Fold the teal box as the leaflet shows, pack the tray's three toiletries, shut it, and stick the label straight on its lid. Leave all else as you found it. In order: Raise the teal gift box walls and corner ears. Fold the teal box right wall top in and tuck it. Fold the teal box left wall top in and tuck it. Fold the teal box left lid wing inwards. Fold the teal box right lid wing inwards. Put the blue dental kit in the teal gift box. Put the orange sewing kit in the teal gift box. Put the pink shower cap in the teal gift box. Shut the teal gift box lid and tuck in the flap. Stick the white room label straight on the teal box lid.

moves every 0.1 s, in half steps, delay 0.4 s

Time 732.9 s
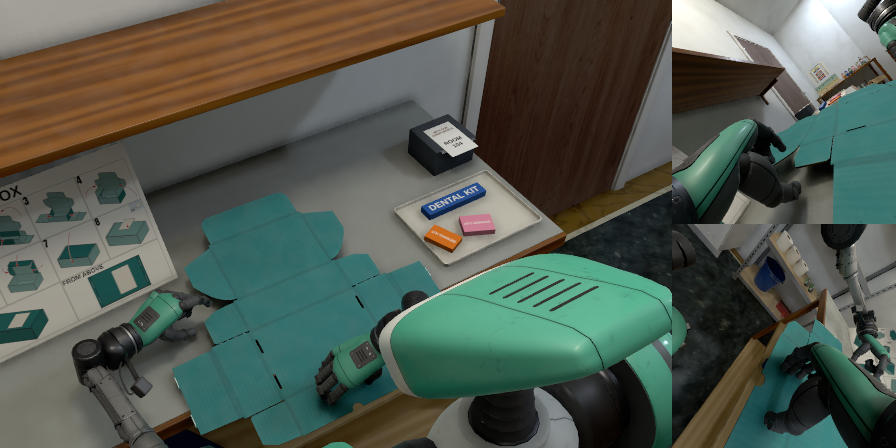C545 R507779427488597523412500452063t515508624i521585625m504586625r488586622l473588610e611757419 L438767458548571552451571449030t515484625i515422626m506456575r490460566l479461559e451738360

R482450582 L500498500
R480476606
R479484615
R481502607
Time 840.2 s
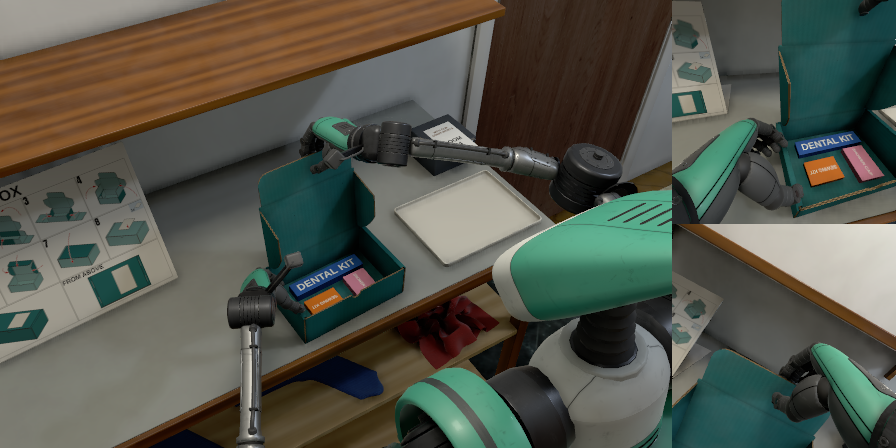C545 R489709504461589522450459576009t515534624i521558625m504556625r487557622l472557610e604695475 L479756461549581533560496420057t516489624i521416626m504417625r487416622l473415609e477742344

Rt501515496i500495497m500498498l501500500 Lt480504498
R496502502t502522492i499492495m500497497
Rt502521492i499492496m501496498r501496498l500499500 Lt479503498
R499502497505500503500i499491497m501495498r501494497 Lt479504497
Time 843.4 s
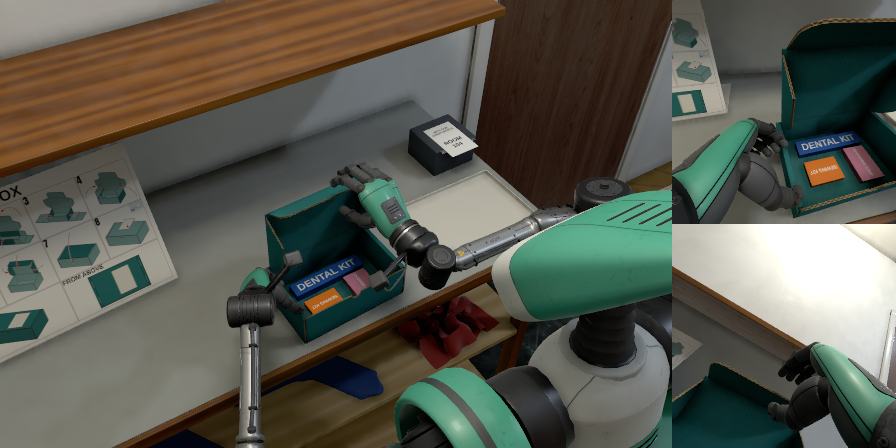C545 R503709483441546566475412539039t515520625i521573626m504574625r488575621l473575609e616712476 L479756461549581532560495420058t516490624i521417625m504417625r487416622l473415609e477742345

R468518546484506484500e467486490
hold
Lt483504499i499500501
R498504503500500500500
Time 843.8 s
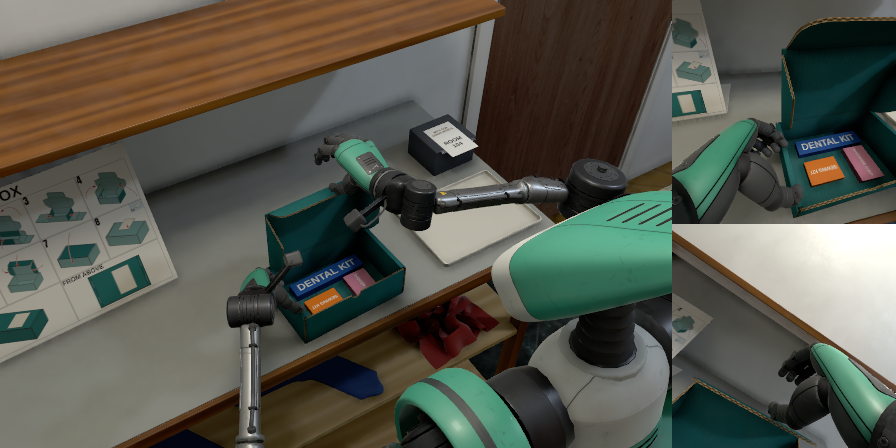C545 R496705493457574551459433562037t515520625i521573626m504573625r488574621l473576609e608703476 L479756461549581532560495420057t516489624i521417625m504417625r487416622l473415609e477742345

hold
hold
Lt485504498i499498499
Lt495498500i500500499m500501500
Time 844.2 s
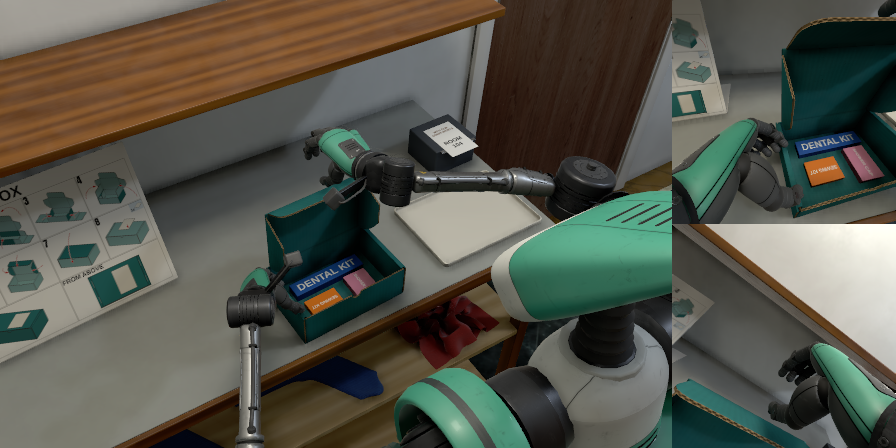C545 R493707499463581547456441567037t515520625i521573626m504573625r488574621l473576609e604701474 L479756461549581532560495420057t516489624i521417625m504417625r487416622l473415609e477742345

R496504502 Lt498492500i500503500m500503500
Lt498493500m500502500
Lt497495500i499503500
Lt496497500m500499500
Lt495498500i498502500
Lt495500500
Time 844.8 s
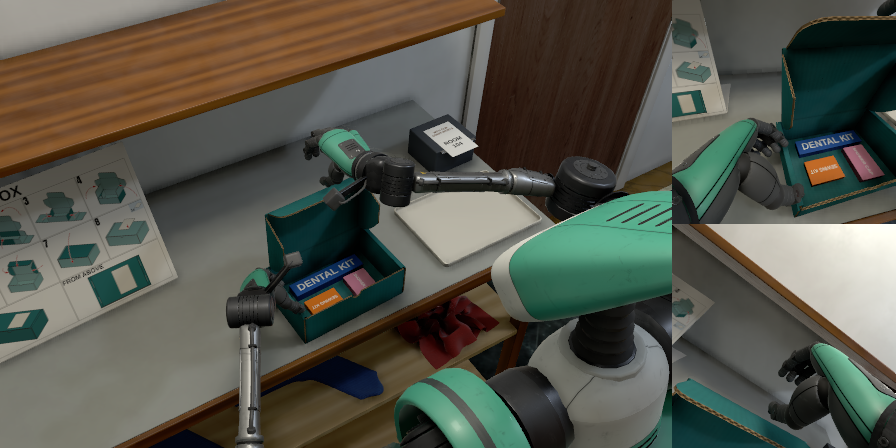C545 R492707499463581546456441567037t515520625i521573626m504573625r488574621l473576609e604702474 L479756461549581532560496420056t518488625i522416625m504418625r487416622l473415609e477742345

R500516500493500496500
R505534496484502491500
R511540485482502487500 Lt494501500m500499500
R518534473482500487500t500502500i500498500m500499500r500499500l500499500
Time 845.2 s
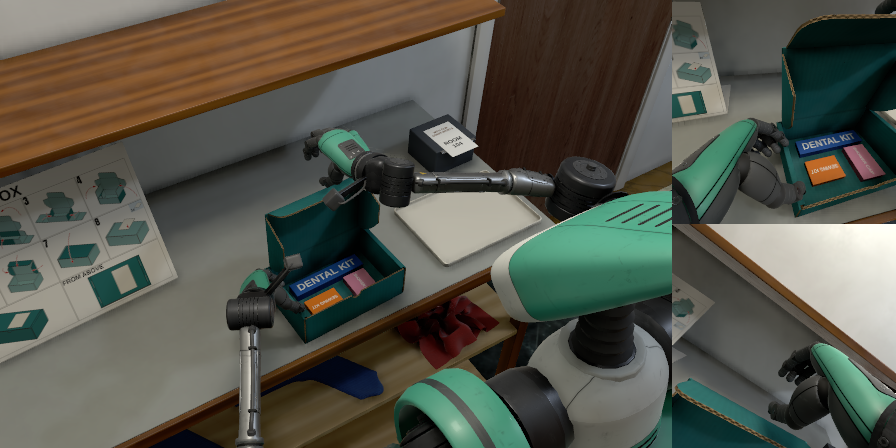C545 R492708499463581546456441567037t515520625i521573626m504573625r488574621l473576609e604702474 L479757460548581533560497420055t521487625i523417626m504418625r487416622l473415609e477742344

R522530467481500489500r500496500l500496500
R523532465481500489500t500506499i500495499m500498500
R522534467481500489500t501513497i500492498m500495499
R520536470479500488500t501516496i500490498m500494499e506504501
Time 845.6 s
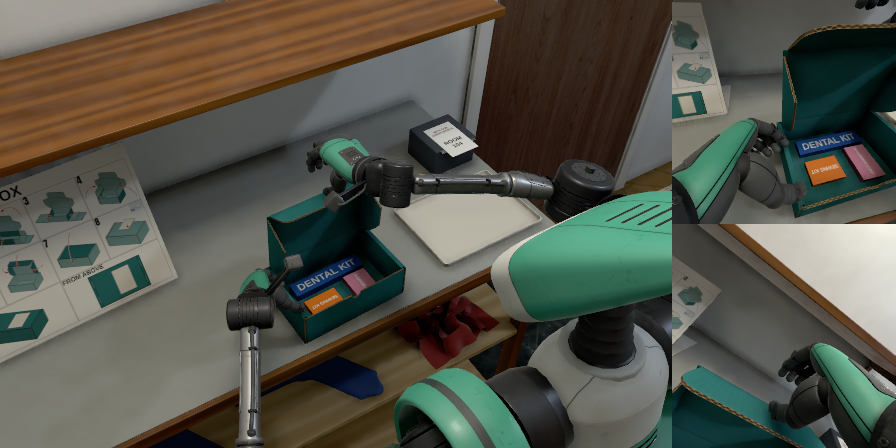C545 R494713496469587539453450573036t515522624i521573626m504573625r488574621l473576609e604703474 L479757460548581533560497420055t521488624i523417626m504418625r487416622l473415609e477742344

R519538472479500488500t499492502i501502501m500499500
R517540471481498489500t499482505 Li498501500
R516544472484498491500t499474505i500509501m500505501r500503500l500503500
R517546475490500494500i500502500m500500501r499500500l500499500
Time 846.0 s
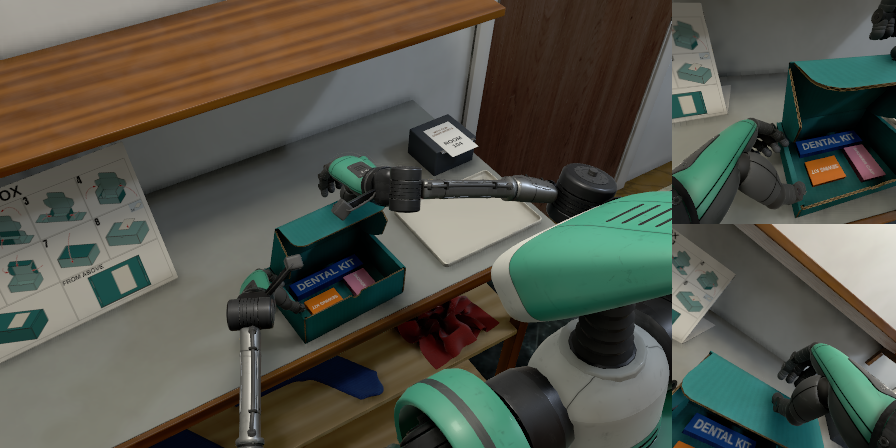C545 R500719487475593527450464579017t516536621i520566624m504569625r488570621l473572609e605705474 L479757460548581533560497420055t521488624i523417626m504417625r487416622l473415609e477742344

R515548479505500503500t500483500i500505500m500504500r500504500l500504500
R513550482522500513500t500491500i500501500m500501500r500501500l500501500
R509548484536500521500t500494500i500503500m500503500r500503500l500503500
R506544490544500528500t500499500e528530500
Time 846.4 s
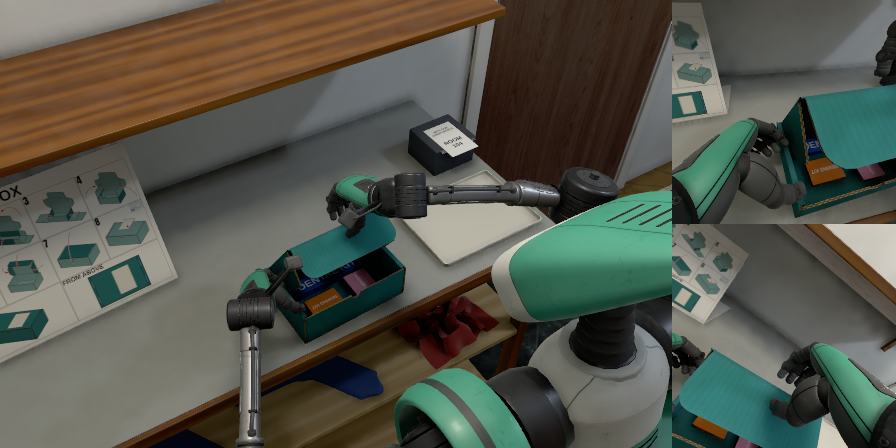C545 R504727480482597515447477582034t515522625i521570625m504571625r488571621l473573609e606707475 L479757460548581533560497420055t521487624i523417626m504417625r487416622l473415609e477742344

R504542493548500533500t499503500e523532497
R503542495548500533500t500506500e516536493
R500532496535500523500t500508500
R499518502519498511500t500508500
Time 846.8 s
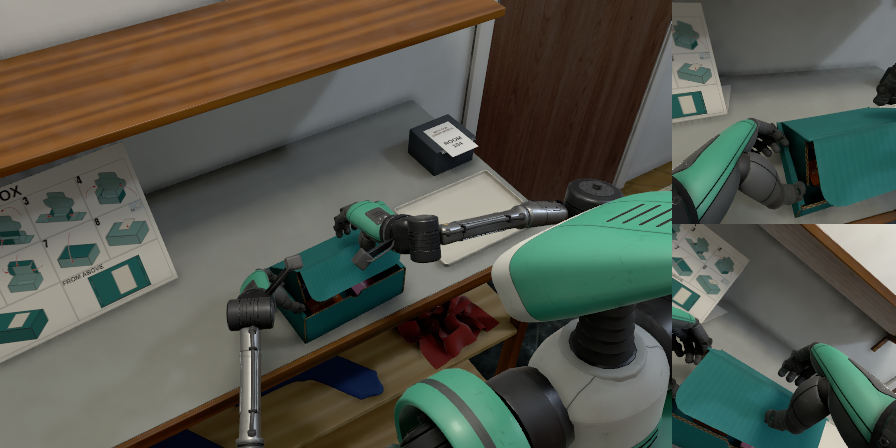C545 R507736477472591531450459576049t515509625i521573625m504573625r488574622l473575609e611714475 L479757460548581533560497420055t521487624i523417626m504417625r487416622l473415609e477742344

R496506507t500508500
R495504509502500501500t500507499
Rt500506499
hold
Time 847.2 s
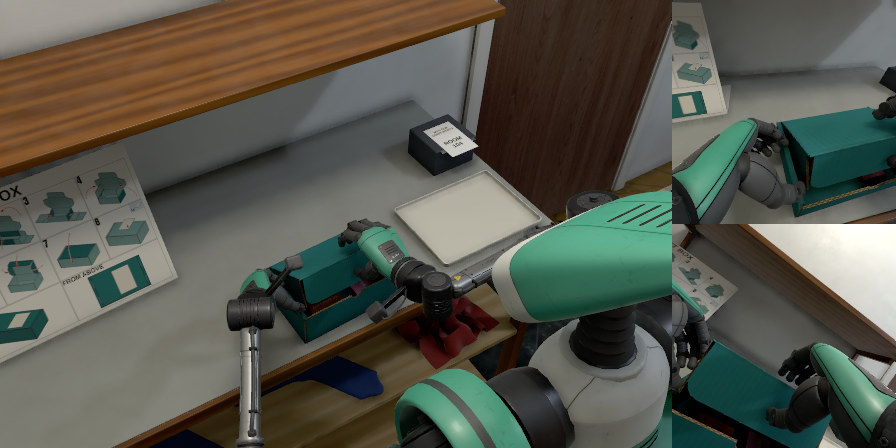C545 R508741475457572554461431561045t515514625i521574625m504573625r487574622l473576609e614720474 L479757460548581533560497420055t521487624i523416626m504417625r487416622l473415609e477742344

Rt500502500
R496504507t500499501i500499500m500499500r500499500l500499500
R500516500504502500500t500502501i500498500r500494500l500494500
R507534492506504501500t501505499i500497499m500498499
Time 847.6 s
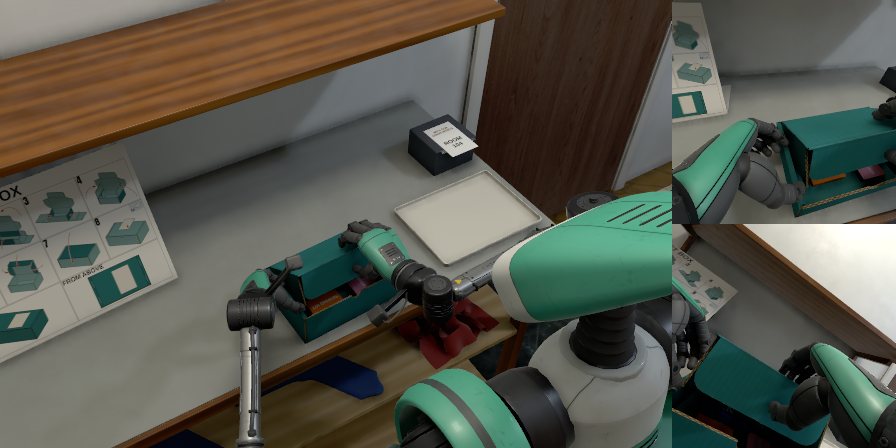C545 R508742475456571555461430560037t515521624i521574625m504573625r487574622l473576609e615720474 L479757460548581533560497420055t521487624i523416626m504417625r487416622l473415609e477742344

R509540489499504495500t500499500i500499500m500499500r500501500l500501500
R509534489488504488500
R506524490474502480500e496498500 L501510498497500501500
R505522491464502474500t500504500i500499500l500498500e496492502 L498488496500500500500
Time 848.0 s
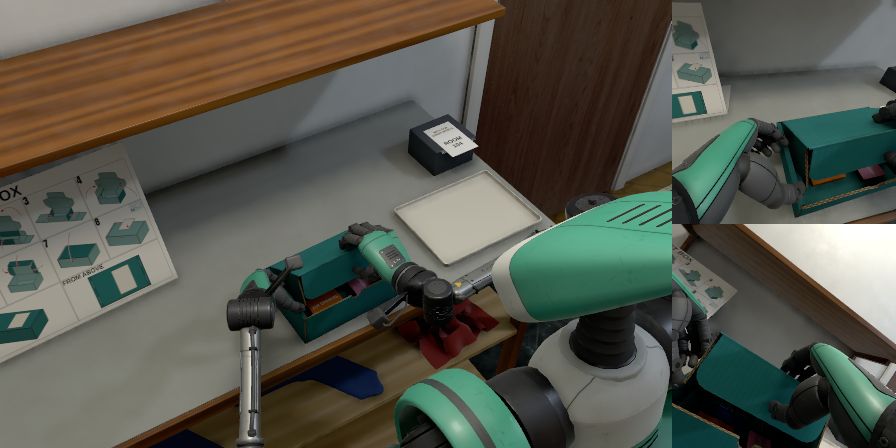C545 R508743475457570556462429559036t515522624i521573625m504573626r487572622l473572609e615721473 L479757460548581533560497420055t521487624i523417626m504417625r487416622l473415609e477742344

R504520493458502473500t500501500l499500500e496492502 L490464485
R503520495456500472500r500499500e496494500 L482442468t497502500i499500500
R503524495463500476500l500502500e496498500 L488452470
R503528495471500483500 L495478485
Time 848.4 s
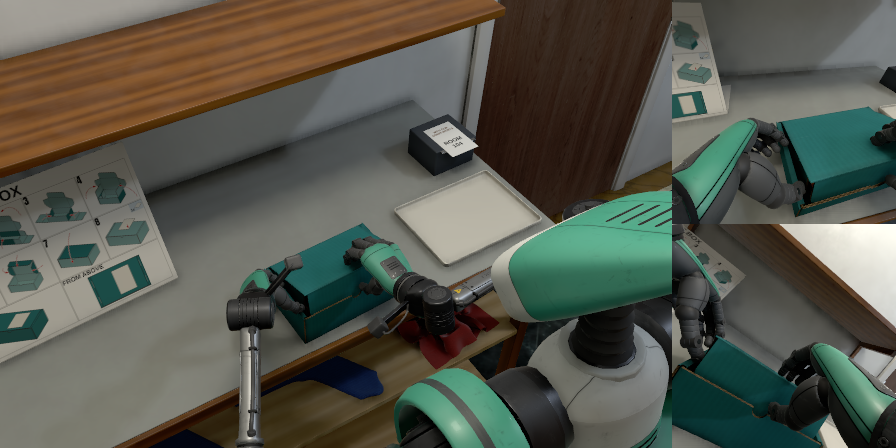C545 R511750471465580548456441568038t515520624i521573625m504574626r487574622l473575609e614723472 L479756460548581533560497420055t520487624i522416626m504417625r487416622l473415609e477742344

R502524497483500490500m501497499
hold
R501488498
R503468495
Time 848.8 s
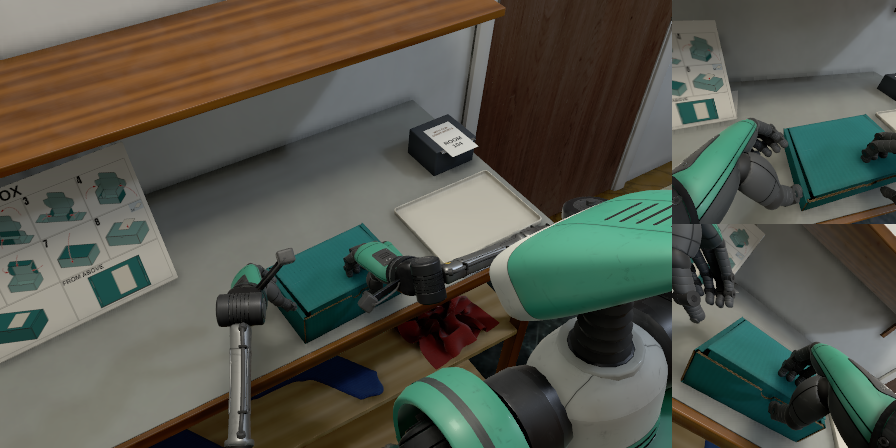C545 R512755469481595523449470580037t515521624i521573625m504574626r487573622l472575609e613722473 L476748455548581533560497420056t515489625i521417626m504417625r487416622l473415609e475738340

R505446491
R510436487m499501500
R508452486
R504478493
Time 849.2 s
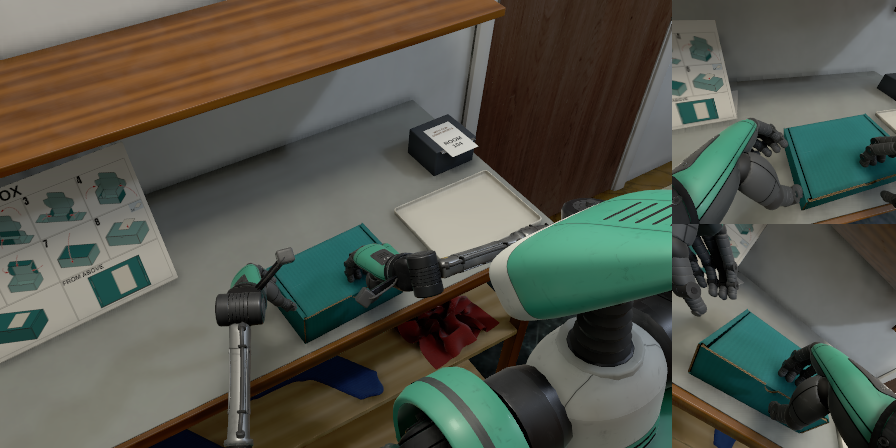C545 R512756469484597518448476582036t515521624i521573625m505572625r487573622l473575609e612723472 L476748456548581533560497420057t515489625i521417626m504417625r487416622l473415609e475738340

hold
hold
hold
hold
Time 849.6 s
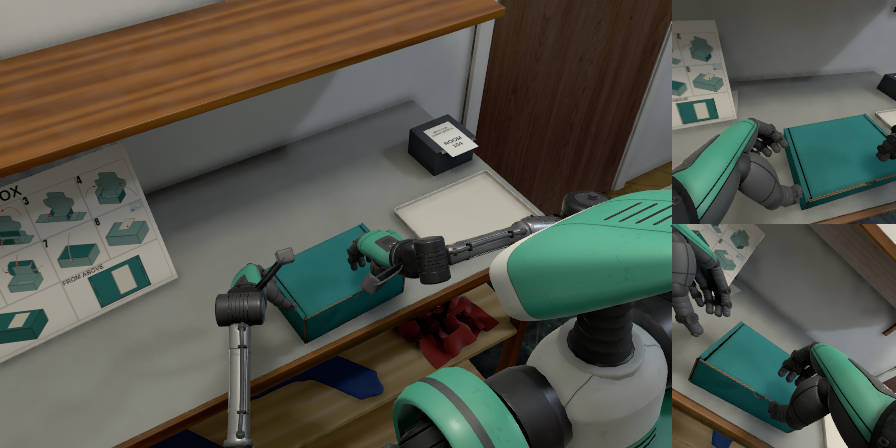C545 R514745466484597519448476582036t515521624i521573625m504572625r487573622l473575609e611719473 L476748456548581533560497420057t515489625i521417626m504417625r487416622l473415609e475738340

hold
R502498497
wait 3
Ri500501500
Rt500494501i499508502m501493497r500497499l500499500
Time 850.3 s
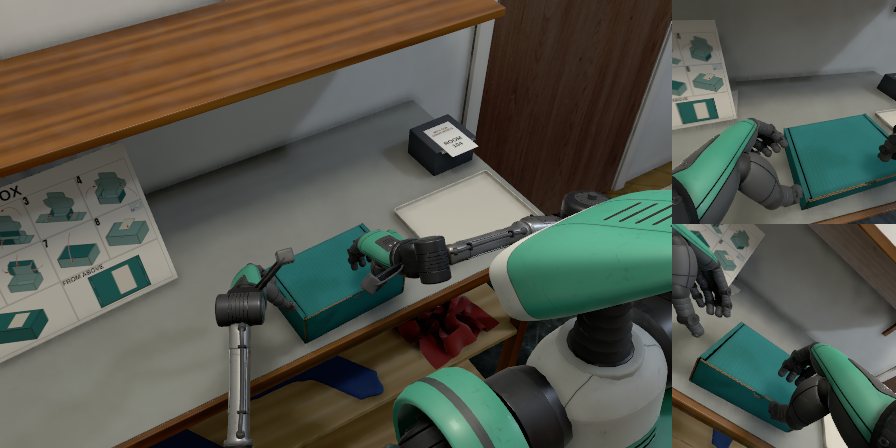C545 R514745466484597519448476582037t515521624i521573625m504572625r487573622l473575609e611719473 L476748456548581533560497420057t515489625i521417626m504417625r487416622l473415609e475738340

Rt500483502i497519502m501479482r501483489l502489498
Rt500477501i495524500m502472462r502469469l504473486
Rt500477498i495521497m502482461r502472453l506465464
Rt500482496i497515496m501493471r502486460l504477458
Rt500489497r501498477l501493468
Rm500499494l500500485
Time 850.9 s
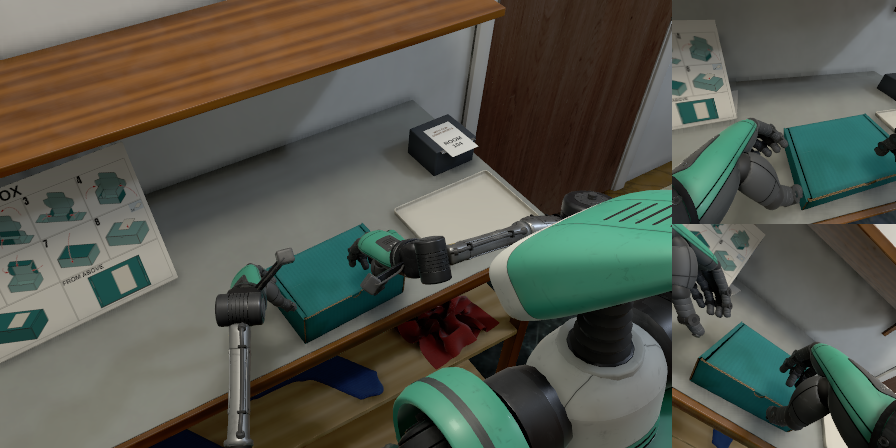C545 R514745466484597519448476582047t515510626i519587628m504557613r488561615l474568608e611719473 L476748456548581533560497420057t515489625i521417626m504417625r487416622l473415609e475738340

Rm500500497r500501497
Rl500500498
hold
R510498511t500510502i500490502e513492505 L500498504500508504500t500496500i500503500m500504500r500504500l500504500
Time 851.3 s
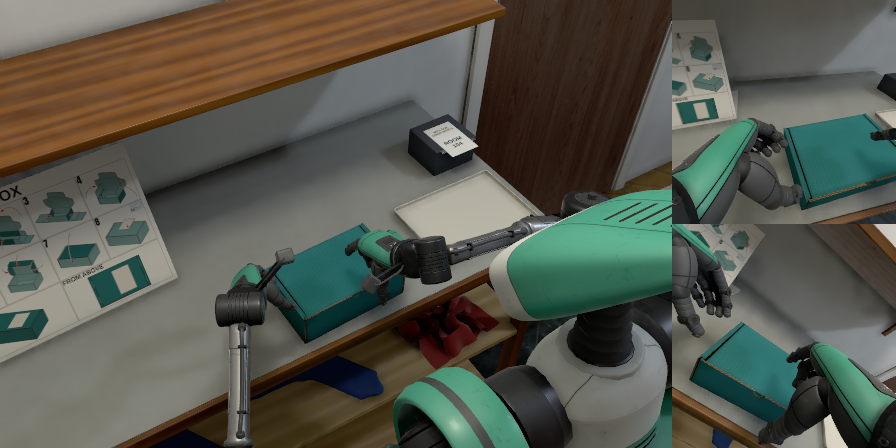C545 R514745466484597519448476582071t515489623i515605624m506544577r490540568l478539563e611719473 L476748456548581533560497420057t515489625i521417626m504417625r487416622l473415609e475738340

R535498544505502503500t500515502i500484502e549490515 L495498520499530518500t500491500i500509500m500509500r500510500l500510500
R559496577509504505500t500516501i500483501e585492517 L491494534499550530500t500489500i500511500m500512500r500512500l500512500
R572498591509504508500t500512500i500488500e601494513 L490494541499560537500t500498500i500501500m500501500r500506500l500505500
R572496591509504508500t500511500i500488500e603490507 L493492540499562537500t501487497i500507498m500503499r500504500l500504500
R570498590510504506500t500513500i500487500e599490500 L494496538499562537500t500498500i500504500m500503500
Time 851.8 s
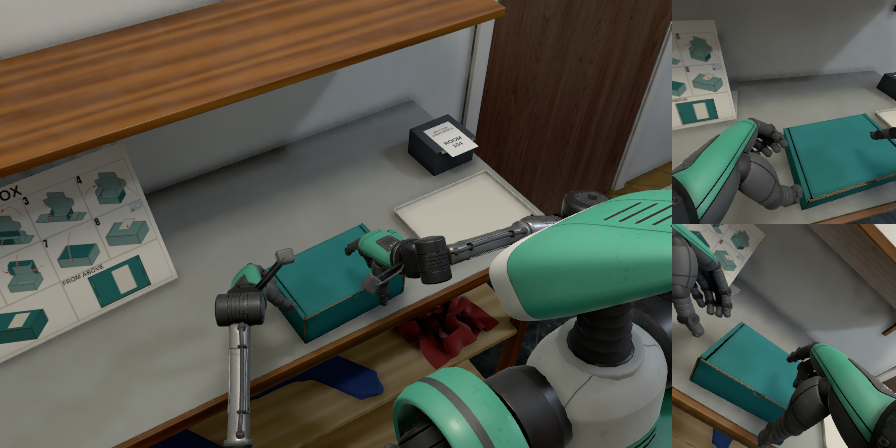C545 R515745467484597519448476582069t515489623i515604624m506544575r490540566l478539560e612719474 L476748456548582532558498419055t515488625i521418626m504418625r487417622l473416609e475738341

R570498590510504506500t500513500i500488500e596488494 L492494537501562538500i500502500m500502500
R570498590509504508500t500510500i500488500 L492496537501562538500t501489498i500507499m500504499
R572498591509504508500t500509500i500488500 L492496537500562539500t500501500i500501500m499500500
R572498591510504506500t500509500i499495500 L495496536498562538500t501491498i500506499m500503500
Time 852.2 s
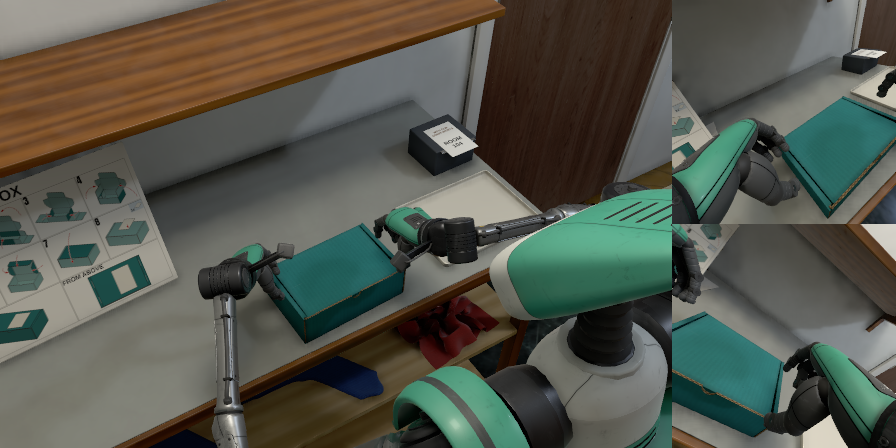C545 R528744484480595525451468581041t515508624i515584625m506544575r490540566l478539560e631717476 L474747463537592514522506403038t515479624i521425625m504425625r487428622l473426609e472735354

R572498591510504506500t500509500i500495500 L496496530500554532500t499506501i500497501m500500501
R570496590509504508500t500503499i500495499m500500499r500500499l501500499e565478476 L497496517501532519500
R570498590509504508500t500500499i500499500m501500500 L497498505
R568496589510504506500t500501499i500498499m501500500
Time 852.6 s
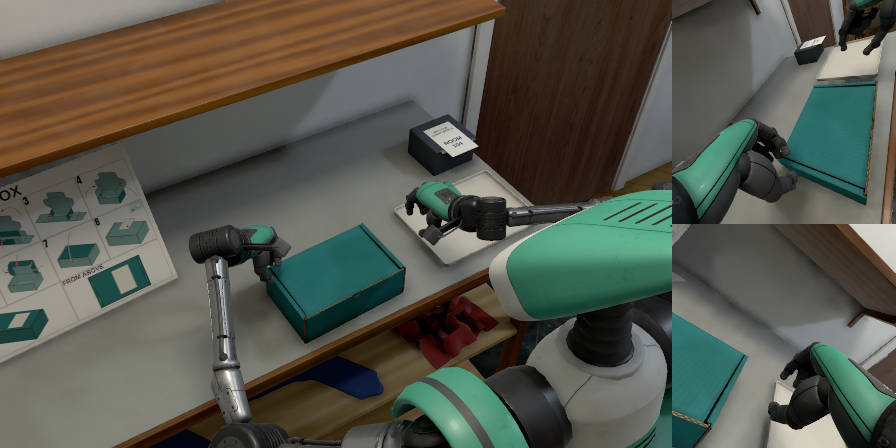C545 R542743503476592532455460580020t515521625i516568626m506544574r490540566l478539560e651715474 L471747470515599502475506403024t516470623i521433625m504430624r487429622l473428609e472729370

R568498589510504506500t501510498i501492498m500500499r500500499l500500499
R570500590510504506500t501517496i502484495m500500497r500500497l500500497
R569504592509504508500t500497501i500503501m499500500r500500499l500500499
R565508594509504508500t499494502i498508502r500500502l500500501
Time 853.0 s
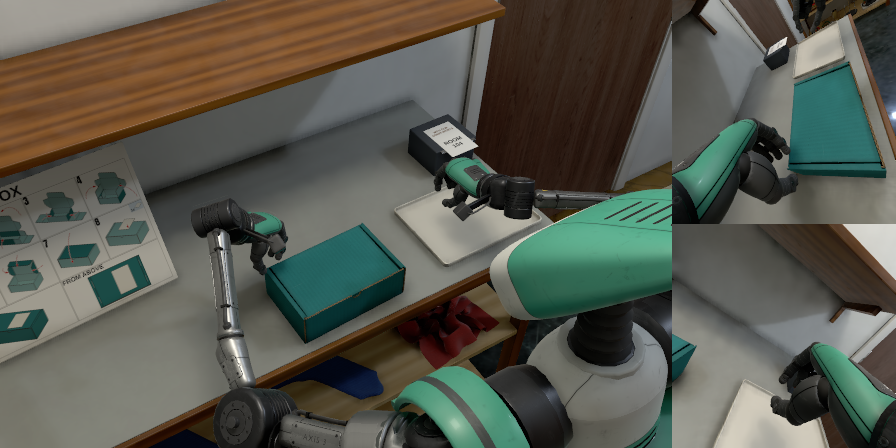C545 R557743522473588539459452578010t515528624i516563625m506544574r490540566l479539559e665711469 L470746474500600500451500413030t515475624i521430626m504430625r487429622l473428609e473725379

R560518595509504508500i498510503r500500502
R554524597510504506500m500500501e490510506
R544528584509504505500e486508508
R526516547e490506506
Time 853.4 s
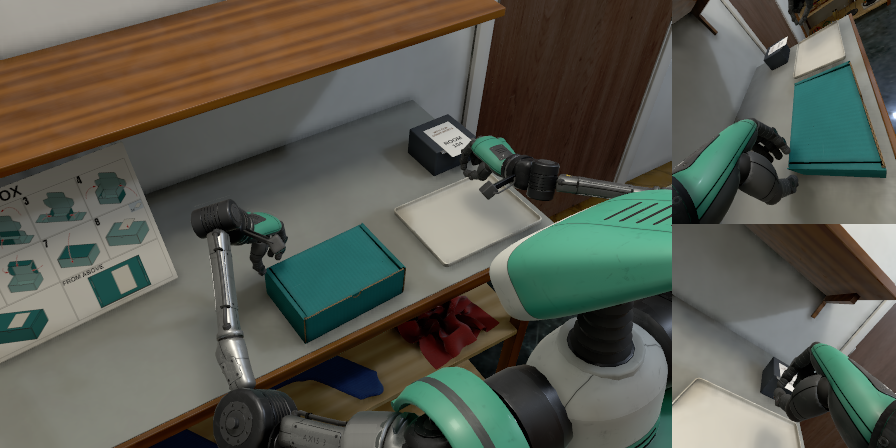C545 R571743541470584546464445575000t516538622i517554623m506544572r490540564l479539557e672709465 L470747474500600500451500413031t515476624i521430626m504430625r487429622l473428609e473725378

R508506514e495506501
hold
hold
R496512502514500508500
